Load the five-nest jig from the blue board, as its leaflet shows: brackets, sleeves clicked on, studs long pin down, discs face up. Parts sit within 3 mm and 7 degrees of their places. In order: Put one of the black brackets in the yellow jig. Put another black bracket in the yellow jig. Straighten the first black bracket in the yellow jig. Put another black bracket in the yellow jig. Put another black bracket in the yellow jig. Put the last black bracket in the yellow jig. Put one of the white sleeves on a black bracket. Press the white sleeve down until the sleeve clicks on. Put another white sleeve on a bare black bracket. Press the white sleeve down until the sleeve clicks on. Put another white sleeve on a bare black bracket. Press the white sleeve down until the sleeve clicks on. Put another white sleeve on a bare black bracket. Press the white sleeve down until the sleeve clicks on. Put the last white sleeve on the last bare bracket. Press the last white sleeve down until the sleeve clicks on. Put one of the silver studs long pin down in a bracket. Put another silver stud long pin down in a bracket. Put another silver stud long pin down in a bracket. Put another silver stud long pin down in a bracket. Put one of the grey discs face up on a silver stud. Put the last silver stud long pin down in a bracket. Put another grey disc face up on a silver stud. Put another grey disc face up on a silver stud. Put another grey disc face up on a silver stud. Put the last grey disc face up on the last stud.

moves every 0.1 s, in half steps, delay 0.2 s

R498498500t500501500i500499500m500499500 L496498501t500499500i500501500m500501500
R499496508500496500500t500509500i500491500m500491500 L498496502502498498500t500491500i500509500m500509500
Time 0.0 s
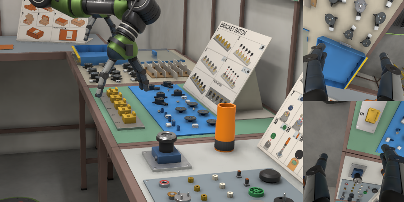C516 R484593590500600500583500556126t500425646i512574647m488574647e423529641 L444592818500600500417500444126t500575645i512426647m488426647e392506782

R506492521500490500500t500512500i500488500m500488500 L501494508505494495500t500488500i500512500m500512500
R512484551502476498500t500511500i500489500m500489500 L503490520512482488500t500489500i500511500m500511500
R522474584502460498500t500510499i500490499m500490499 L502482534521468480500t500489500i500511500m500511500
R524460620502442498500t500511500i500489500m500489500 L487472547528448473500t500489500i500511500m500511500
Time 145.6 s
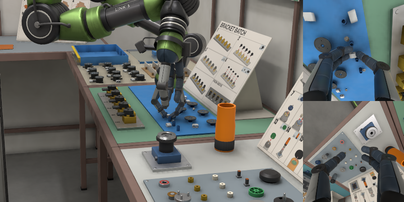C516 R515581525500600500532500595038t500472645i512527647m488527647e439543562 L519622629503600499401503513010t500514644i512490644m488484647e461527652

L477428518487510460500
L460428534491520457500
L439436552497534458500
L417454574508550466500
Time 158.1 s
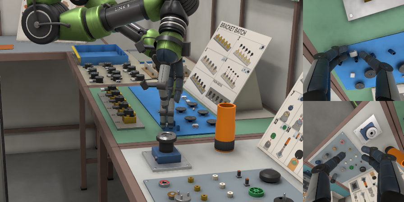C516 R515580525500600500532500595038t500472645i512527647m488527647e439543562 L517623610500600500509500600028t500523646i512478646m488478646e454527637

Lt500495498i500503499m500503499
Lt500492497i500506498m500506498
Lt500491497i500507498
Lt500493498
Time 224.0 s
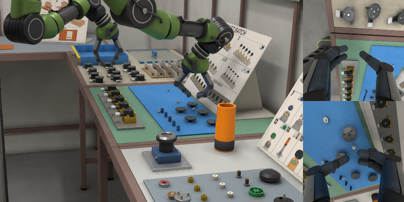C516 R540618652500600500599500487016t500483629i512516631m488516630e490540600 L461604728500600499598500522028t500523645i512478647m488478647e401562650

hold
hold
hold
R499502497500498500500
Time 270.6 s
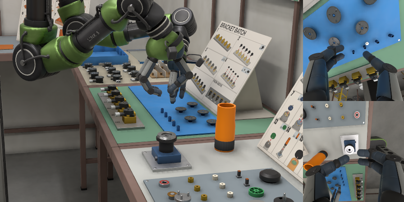C516 R512581535500600500404500472017t500483629i512516630m488516631e431568567 L527609630499600500467500406045t500532646i512469647m488469647e449561662

L538540470499514497500
L521534481499510497500
L509522491
hold
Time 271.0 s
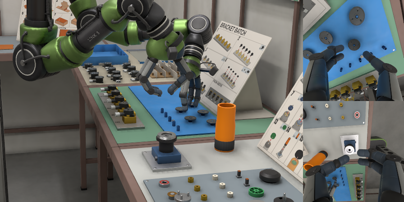C516 R512581535500600500404500472017t500483629i512516630m488516631e431568567 L535615624499600500458500409045t500532646i512469647m488469647e458555658

hold
hold
hold
hold
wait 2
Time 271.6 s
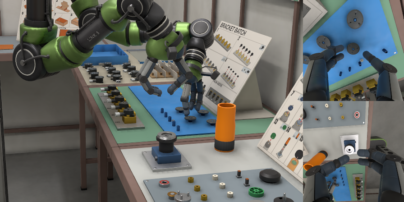C516 R512581535500600500404500472017t500483629i512516630m488516631e431568567 L535616623500600500457500410045t500532646i512469647m488469647e459555658

hold
L498500504
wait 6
L497504501
L496510498
L496522498
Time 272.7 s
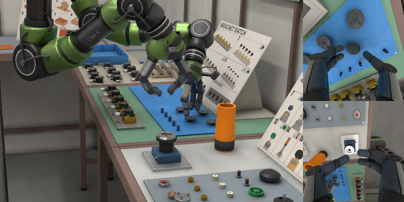C516 R512581535500600500404500472017t500483629i512516630m488516631e431568567 L535617623500600500457500410045t500532646i512469647m488469647e459555658

L498530499
L497530501
L497524501
hold
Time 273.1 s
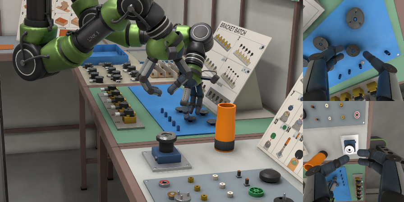C516 R512581535500600500404500472017t500483629i512516630m488516631e431568567 L535621623500600500457500410045t500532646i512469647m488469647e459555658

hold
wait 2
Lt500494500i500505500m500505500
hold
Lt500494500i500505500m500505500
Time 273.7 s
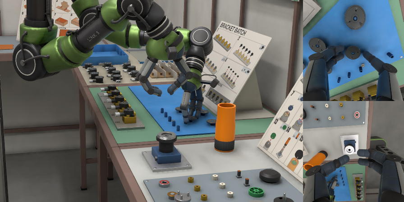C516 R512581535500600500404500472017t500483629i512516630m488516631e431568567 L535623623500600500457500410045t500532646i512469647m488469647e459555658

Lt500495500i500505500m500505500
Lt500498500i500501500m500501500
Lt500495498i500504499m500503499
Lt500492497i500506498m500505498
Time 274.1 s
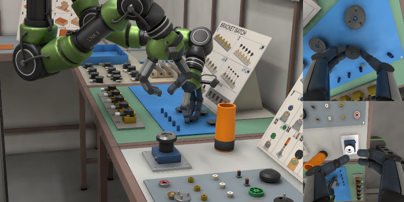C516 R512581535500600500404500472017t500483629i512516630m488516631e431568567 L535623623500600500457500410032t500525646i512475647m488475647e459555658

Lt500491497i500507498m500507498
hold
hold
R497494501 L499496502
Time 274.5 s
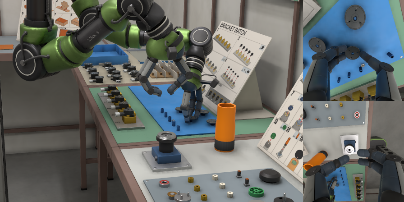C516 R512581535500600500404500472017t500483629i512516630m488516631e431568567 L535623623500600500457500410030t500523645i512476646m488476646e459555658

R497484501e501486498 L499486502e503484499
R497468501e500470500 L499468502e503468499
R497450501e501454498 L499450502e502452501
R497436501e506446496 L496436503e500446500
R497432501e506444496 L496432503e500444500
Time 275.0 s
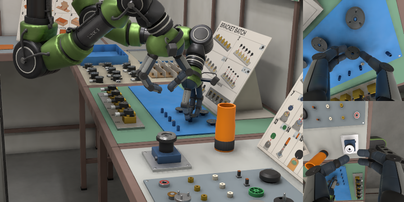C516 R512577535500600500404500472017t500483629i512516630m488516631e431564567 L535619623500600500457500410030t500523645i512476646m488476646e459551658

R497432501e506444496 L497432501e500442500
R497438501e504444497 L497438501e503442499
R499442502e501444498 L497442501e503442499
R499444502e500444500 L497444501e503442499
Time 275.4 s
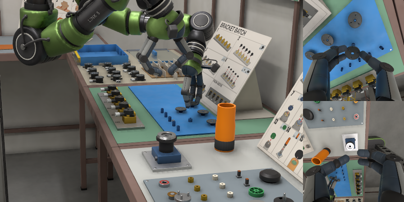C516 R512567535500600500404500472017t500483629i512516630m488516631e432555567 L535608623500600500457500410030t500523645i512476646m488476646e459542658

R496442503e500444500 L497442501e503442499
R496444503e500444500 L497444501e503442499
R496446503e497444501 L497446501e503442499
R497456501e494442504 L497456501e503442499
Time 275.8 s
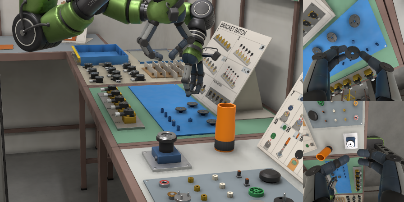C516 R512558535500600500404500472017t500483629i512516630m488516631e432546567 L535599623500600500457500410030t500523645i512476646m488476646e459533658

R497470501e494456504 L497470501e503456499
hold
hold
hold
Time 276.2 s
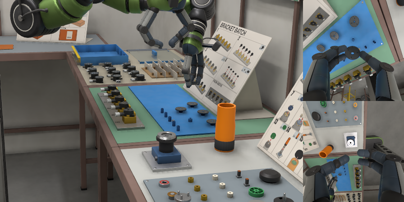C516 R512552535499600500404500472017t500483629i512516630m488516631e431539567 L535594623500600500457500410030t500523645i512476646m488476646e459526658

hold
R499504511500490500500 L490498511500496500500
R501514525500476500500 L476498524500492500500
R504532554500452500500 L454500546500482500500
R506548580500428500500 L431502568501474498500
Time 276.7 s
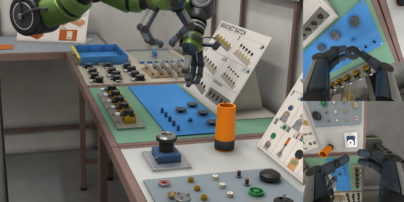C516 R513553536499600500405499468017t500483629i512516630m488516631e430539567 L534594624500600500459500409030t500523645i512476646m488476646e458527659

R508566607501402498500 L408506592503466499500
R511580627501384498500 L390508608503460499500
R513588637502372496500 L381508617502456501500
R514592642502368496500 L378510619500454500500
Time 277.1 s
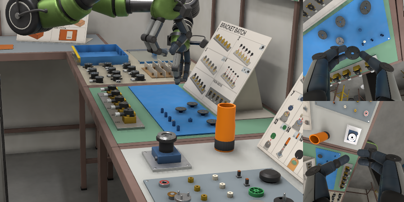C516 R514562550499600499430499429017t500483629i512516630m488516631e427538567 L522595637500600501474501403030t500523645i512476646m488476646e441535665

R514592642502366492500 L377508621500454500500
R513592644501366485500 L377510621503454499500
R513590644501364480500 L377508621503454499500
R513590644502364479500 L377510621503454499500
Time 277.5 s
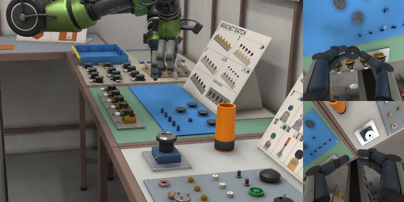C516 R517577572503600499495499400017t500483629i512516630m488516631e430539563 L503596656501600500499500400030t500523645i512476646m488476646e416539669

R513588644499364479500 L377508621503454499500
R513590641498366481500 L378510619502454501500
R514588640495366484500 L387508610504456502500
R514588635492366485500 L400508597504462502500
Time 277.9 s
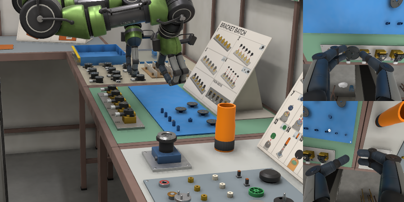C516 R520592595513599504563495423017t500483629i512516630m488516631e439539562 L484598675501600501524501403030t500523645i512476646m488476646e397538664

R511586618489368486500 L424506573504472500500
R507586596488372489500 L446506553503480499500
R503588564485386499500 L468502531
R503588538480404512500 L484502514502494501500
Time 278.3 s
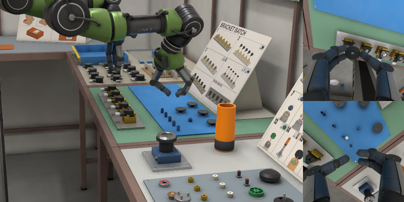C516 R522606614516598510598485484017t500483629i512516630m488516631e453538569 L470599688501600502541501409030t500523645i512476646m488476646e391536655

R502574519478432520500
R501554507478456525500
R499530502485478520500
R498512499492490512500 L498498499
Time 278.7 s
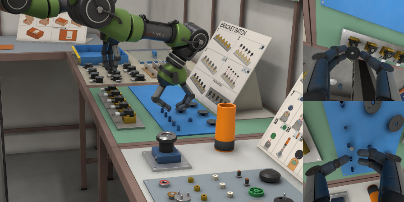C516 R522619619505600504595494529017t500483629i512516630m488516631e467534579 L468599690501600502544502410030t500523645i512476646m488476646e391536654

hold
hold
hold
R498500499
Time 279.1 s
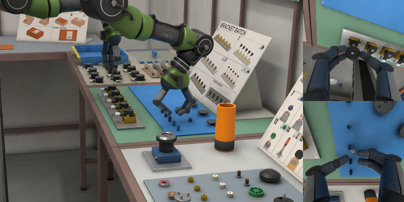C516 R522621619500600500594500533017t500483629i512516630m488516631e472531582 L468599690500600502544502410030t500523645i512476646m488476646e391536653

hold
hold
hold
hold
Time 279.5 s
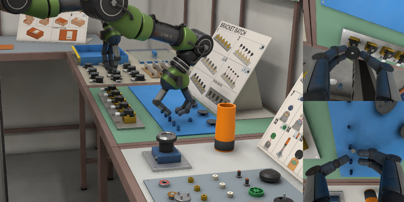C516 R522621619500600500594500533017t500483629i512516630m488516631e472531583 L468599690500600502544502410030t500523645i512476646m488476646e391536654

hold
hold
hold
L499500497
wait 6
R498500499500502500500 Lt500493499i500507498
R499502497500504500500
R499508497498508499500
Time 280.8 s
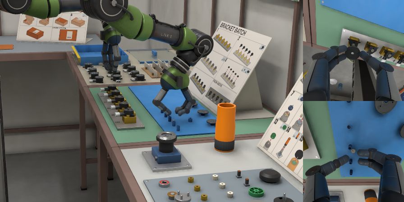C516 R522621619500600500594500533017t500483629i512516630m488516631e472531583 L468599690500600502544502410030t500523645i512476646m488476646e391536654

R500514496498510499500
R499520497
R499524497
R499520497
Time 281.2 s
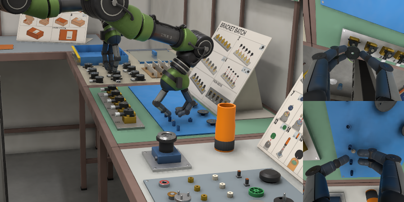C516 R522623619500600499596500530017t500483629i512516630m488516631e473531583 L468599690500600502544502410030t500523646i512476646m488476646e391536654

R499516497
hold
hold
hold
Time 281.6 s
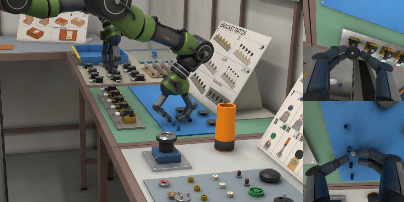C516 R522626619500600499596500528017t500483629i512516630m488516631e475530584 L468599690500600502544502410030t500523646i512476646m488476646e391536654

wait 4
Rt500505500i500495500m500495500
hold
Rt500505500i500495500m500495500
Rt500505500i500495500m500495500
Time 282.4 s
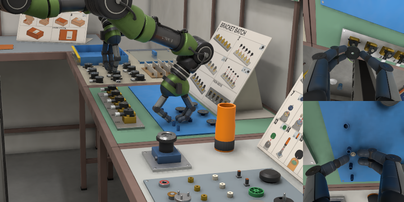C516 R522626619500600499596500528010t500486630i512513631m488513631e475530584 L468599690500600502544502410030t500523646i512476646m488476646e391536654

Rt500505500i500495500m500495500
Rt500505500i500495500m500495500
Rt500505500i500495500m500495500
Rt500501499i500499499m500500499
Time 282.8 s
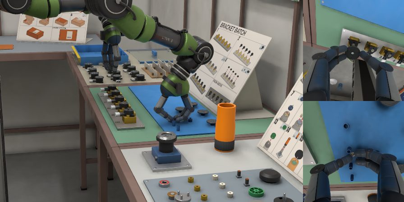C516 R522626619500600499596500528001t500491630i512509631m488509631e475530584 L468599690500600502544502410030t500523646i512476646m488476646e391536654

Rt500501498i500499498m500500499
hold
Rt500503499i500496499m500498500
hold
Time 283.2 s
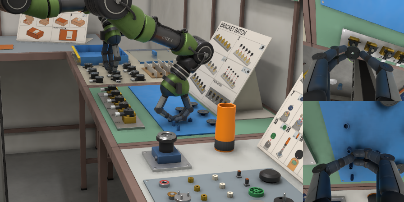C516 R522626619500600499596500528000t500492629i512508631m488507630e475530584 L468599690500600502544502410030t500523646i512476646m488476646e391536654

hold
hold
hold
R498488499505500494500
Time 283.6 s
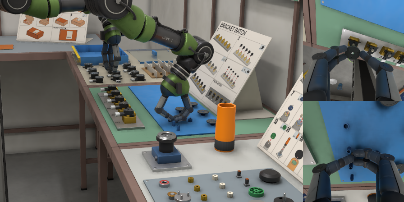C516 R522626619500600499596500528000t500493629i512508631m488505630e475530584 L468599690500600502544502410030t500523646i512476646m488476646e391536654

R494472499510502485500
R484444496516508477500
R471418494522516471500 L496498498
R445408494522534475500
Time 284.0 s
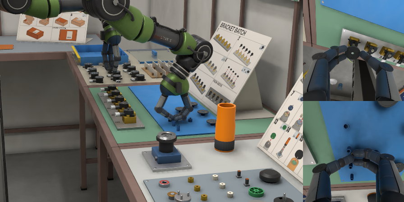C516 R522624619504600502596495528000t500493629i512508632m488505630e468534579 L469599690500600502544502410030t500523646i512476646m488476646e391536654

R413414494519556489500
R382436493513578505500
R360464493508596515500
R357492494500598522500
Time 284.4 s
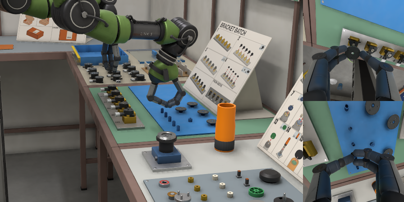C516 R514611618517598510598482507000t500493629i512508632m488505630e448539567 L468599690500600502544502410030t500523646i512476646m488476646e391536654

R369514496488590528500
R400526498484570528500
R435532500481546524500
R464528500485526517500
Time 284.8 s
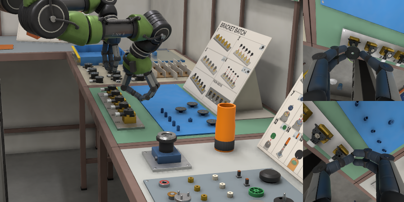C516 R493610617509600501591492458000t500493629i512508632m488505630e435539558 L468599690500600502544502410030t500523646i512476646m488476646e391536654

hold
R494506499495504504500
hold
hold
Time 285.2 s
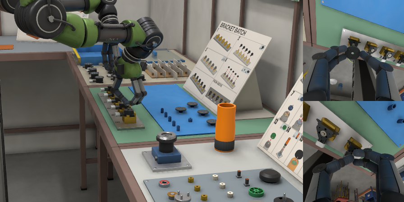C516 R486614617500600493583496445000t500493629i512508632m488505630e436539559 L468599690500600502544502410030t500523646i512476646m488476646e391536654

hold
R498500499
hold
hold
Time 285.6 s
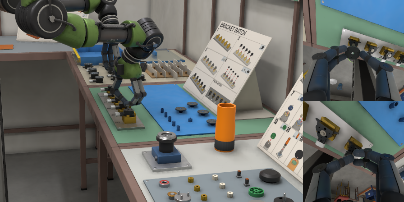C516 R486614617499600492584496445000t500493629i512508632m488505630e436539559 L468599690500600502544502410030t500523646i512476646m488476646e391536654

hold
R499502497
R499506497
R499510497
R499512497
R499514497
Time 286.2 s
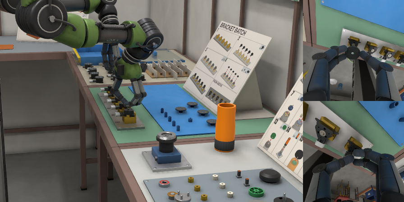C516 R486614617499600492584496445000t500493629i512508632m488505630e436539559 L468599690500600502544502410030t500523646i512476646m488476646e391536654

R499514497
R498514499
hold
R498498499
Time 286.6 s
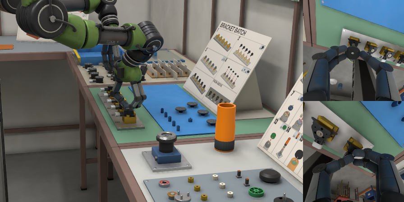C516 R486617617499600492584496445000t500493629i512508632m488505630e436539559 L468599690500600502544502410030t500523646i512476646m488476646e391536654

hold
hold
hold
hold
